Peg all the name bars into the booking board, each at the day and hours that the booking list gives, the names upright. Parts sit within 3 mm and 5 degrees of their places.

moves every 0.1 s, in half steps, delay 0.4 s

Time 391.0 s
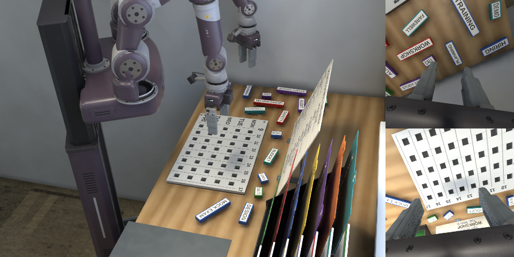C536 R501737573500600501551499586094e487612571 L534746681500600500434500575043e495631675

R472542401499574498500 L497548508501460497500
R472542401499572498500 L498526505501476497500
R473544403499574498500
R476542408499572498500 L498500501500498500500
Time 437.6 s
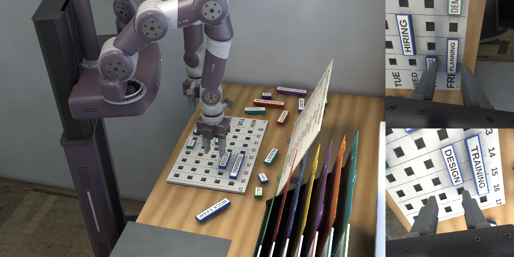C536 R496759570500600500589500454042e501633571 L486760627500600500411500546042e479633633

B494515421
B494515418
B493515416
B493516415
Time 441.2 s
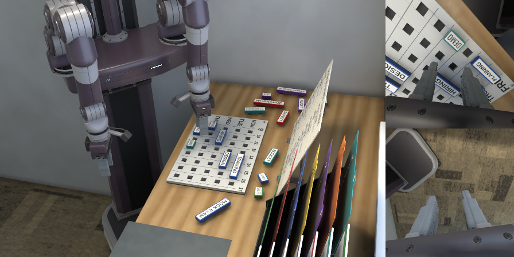C536 R412759558500600500498500400042e413633555 L490761607499600499472500596042e489634604

L599504548501472497500
L599504548503472497500
Re498500501 L601504548503472497500e565508555
L601504548501472497500e558510553
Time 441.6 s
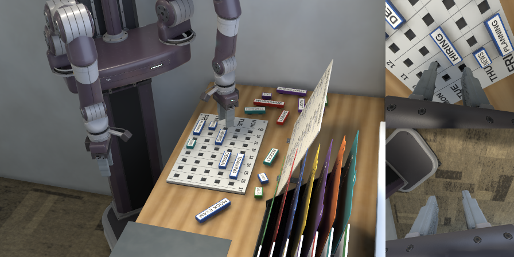C536 R412759558500600500498500400042e413633555 L512763618499600499453500588042e510636616

L599506548499472498500e554514555
Re498500501 L599504548499472498500e553514551
L600504550499470498500
L601506552502470499500
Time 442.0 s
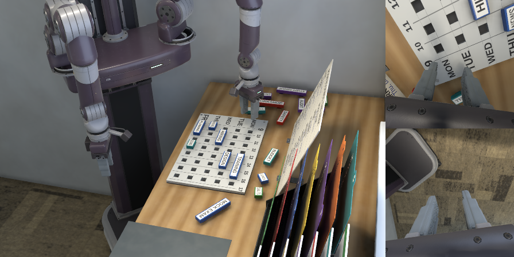C536 R412759558500600500498500400042e413633555 L536764629500600500434500575042e528638633

L601504552502472499500
L601504552501472497500
L601504552501472497500
L601502552501472497500
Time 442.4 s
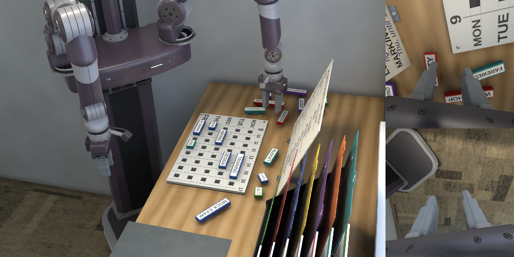C536 R412759558500600500498500400042e413633555 L554766638499600499421500561042e536640641

L601500552501472497500
L600498550501472497500
L592498547501472497500
L582500543501474497500
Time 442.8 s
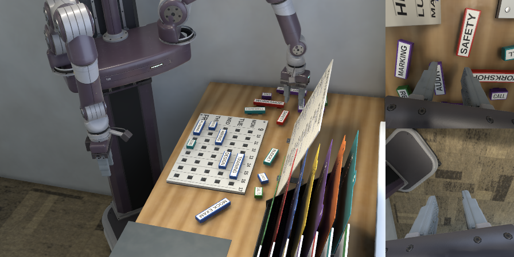C536 R412759558500600500498500400042e413633555 L576767649499600499410500544042e542647650

L562504532501480497500
L542506521501486497500
L523504512501492497500
hold
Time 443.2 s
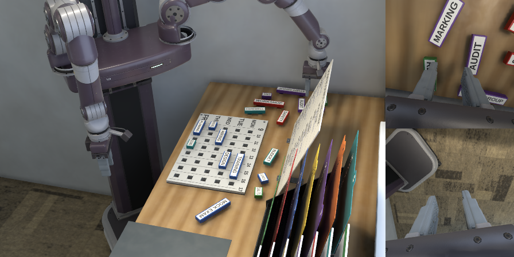C536 R412759558500600500498500400042e413633555 L596767659499600499403500525042e547658657

hold
hold
L498498501500500500500
L498502501
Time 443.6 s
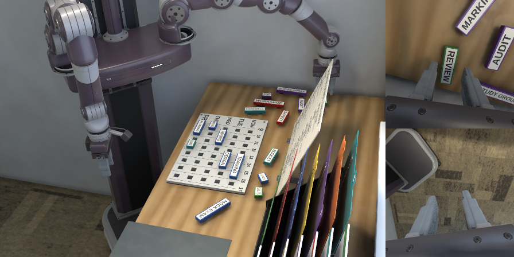C536 R412759558500600500498500400042e412633555 L604768663500600500401500516042e549668660

L499518503
L502534504
L501536502
L499524503500498500460
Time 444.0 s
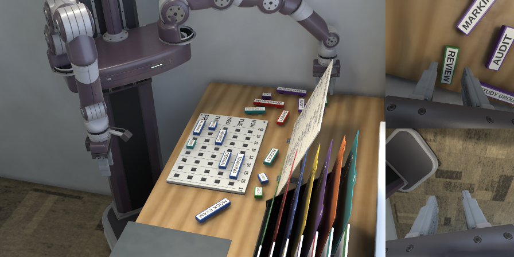C536 R412759558500600500498500400042e412633555 L604769663500600500401500516042e549668660

L498512501500498500460
L498502501499500498466
hold
L496496500
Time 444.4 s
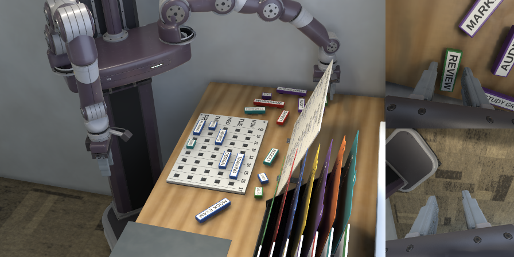C536 R412759558500600500498500400042e412633555 L605775663500600500401500516042e549675660

L494478501
L488458498
L468448492
L445452483501504502500
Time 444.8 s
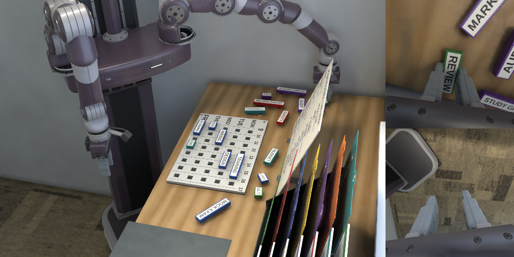C536 R412759558500600500498500400042e413633555 L605776663500600500401500516024e549677660

L420466467501520502500
L407480451501538502500
L404490439499558503500
L407496431499572503500
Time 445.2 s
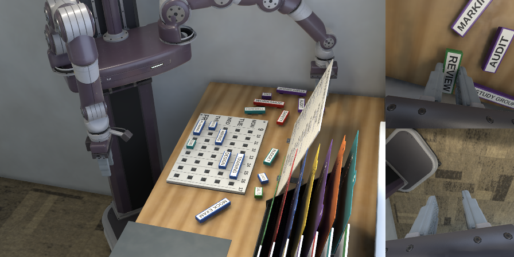C536 R412759558500600500498500400042e413633555 L601769662501600500401501516024e549666659

L411498425499578503500
L414498422499580503500
L416498421499580503500
L419498418498580501500
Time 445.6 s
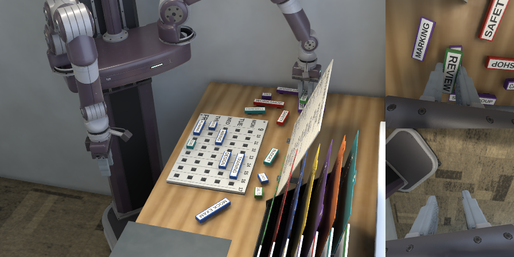C536 R412759558500600500498500400042e413633555 L582765651501600500412500547024e544650653

L420498417498580501500
L422498416498580501500
L421498414498580501500
L423498413500578500500
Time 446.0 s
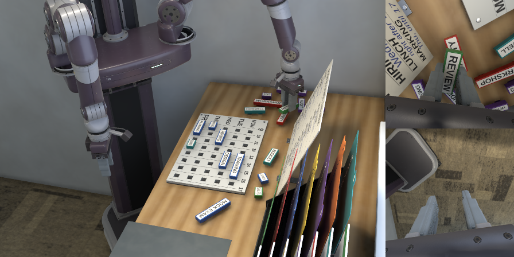C536 R412759558500600500498500400042e413633555 L565765634500600500452500587024e539644641

L422500412501580502500
L422500412499580503500
L423500413498580501500
L425498413498580501500
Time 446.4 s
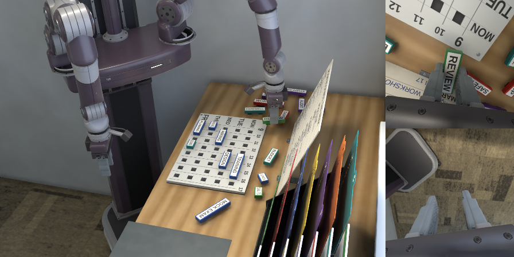C536 R412759558500600500498500400042e413633555 L549765616501600500507500600024e531641627

L425498413499580503500
L422500412499580503500
L422500412498578501500
L423498413498578501500
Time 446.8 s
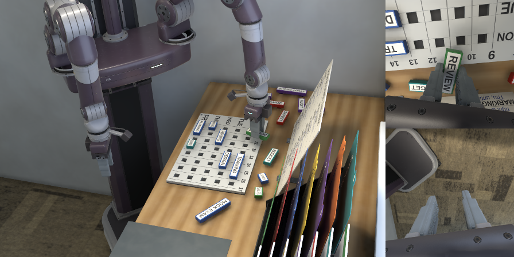C536 R412759558500600500498500400042e413633555 L533765597501600501561499579024e521640611

L423498413499580503500
L425500417499578503500
L433508431498570501500
L446514445498556501500
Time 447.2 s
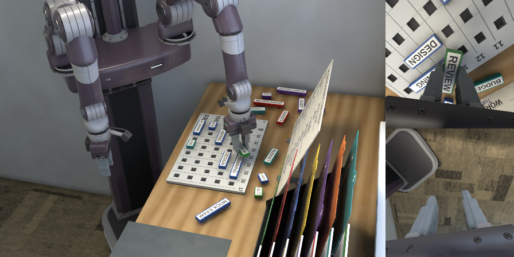C536 R412759558500600500498500400042e413633555 L517765579501600501594499533024e507641599

L466522467498534501500
L482524484498516501500
L493516494
hold
